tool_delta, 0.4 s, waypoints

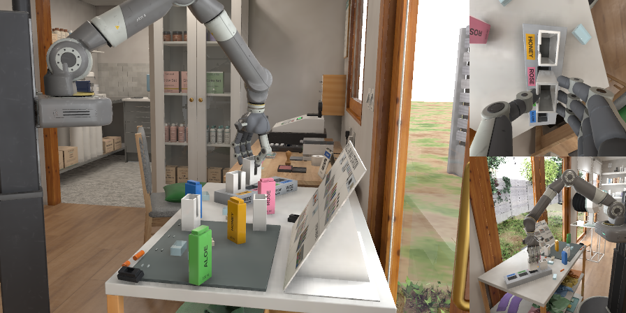R 64 293 1638, -5 99 15, -73 -14 67, 29, tips 0 -27 175, 30 25 178, 0 25 178, -30 25 178. Base. Camera 438, 0 17 99, 100 -1 0

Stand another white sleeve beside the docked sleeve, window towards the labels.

R501498506500500500485t500520492i500488496m500487496r500489496 B500500500
